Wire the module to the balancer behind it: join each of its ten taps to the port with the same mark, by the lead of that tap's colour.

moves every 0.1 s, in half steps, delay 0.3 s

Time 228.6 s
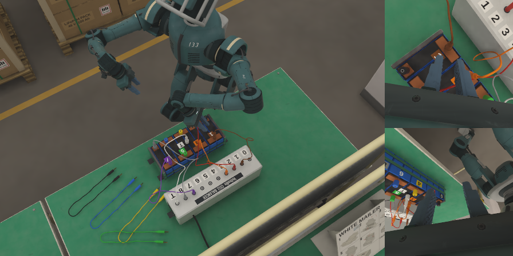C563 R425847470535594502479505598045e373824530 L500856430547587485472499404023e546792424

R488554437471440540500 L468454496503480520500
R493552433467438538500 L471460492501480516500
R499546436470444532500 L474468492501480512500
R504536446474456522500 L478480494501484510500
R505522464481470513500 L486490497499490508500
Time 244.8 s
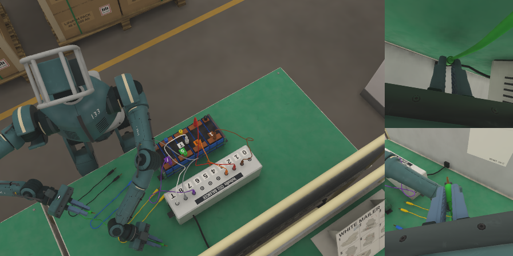C563 R395829333589538474482476405011e271811349 L454892309575564483522500597011e447826378

R581480594463484509500 L532408506508494535500
R581488594456484501500 L526402508506498532500
R583494594450482494500 L519396511504500530500
R581502598447478484500 L513392515504500530500
R575510598444474474500 L507392517502500530500
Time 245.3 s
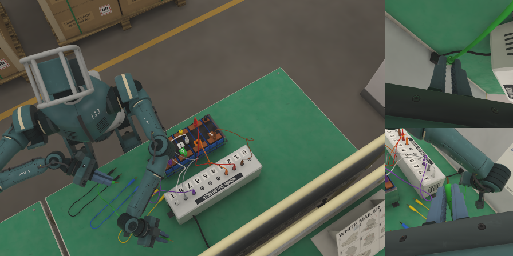C563 R417822358588540475501444417011e301799338 L463868310552585490519500598011e462810385

R560512589446468466500 L503404516500502528500
R544514579451462462500 L499420516500504526500
R525516566455454463500 L497442514502504526500
R508518557456448465500 L497458510502504528500
R495520544458444471500 L499476508502502530500
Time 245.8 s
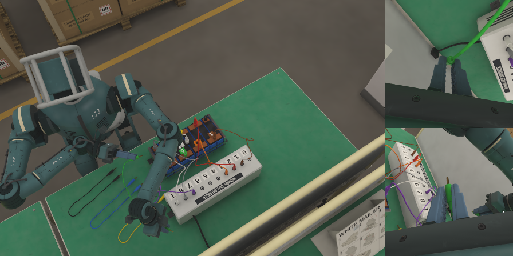C563 R435824383599505488499411454011e330809335 L464841315526596490520505598011e469799392

R487524535459442481500 L500490506502502528500
R486528521460446495500 L498506502500504526500
R487528509462454505500 L498514498500504522500
R490524499465468512500 L500518498501502518500
R492516495473478512500 L498516498501500512500
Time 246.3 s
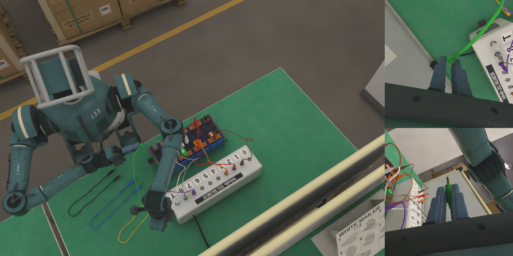C563 R434829396591488541492401487011e320833334 L464835316500600490522509597011e472800394

R496506500485488507500 L500510498500500506500
R498502500
hold
R500500500500500500500
hold
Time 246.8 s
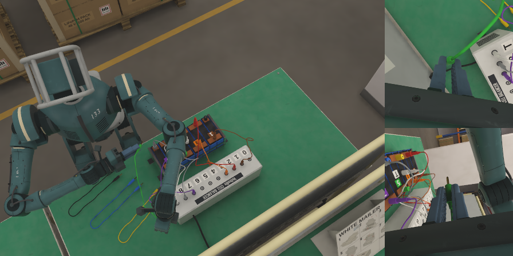C563 R433833395582503557500400506011e318839335 L464838316489599491522511597011e472803394

B500504503
B500510507
B501516512
B501522517
B502527521
B502531523
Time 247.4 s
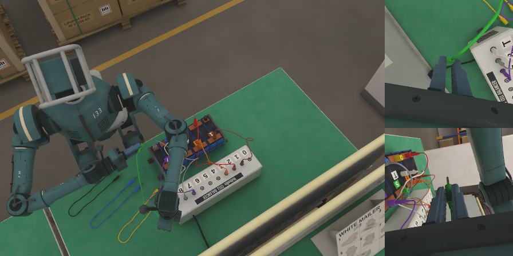C563 R437833398581503559500400506011e324839336 L470838319490599490520511597011e477803397

B501533525
B501534526
B501533525
B502531523
B502528521
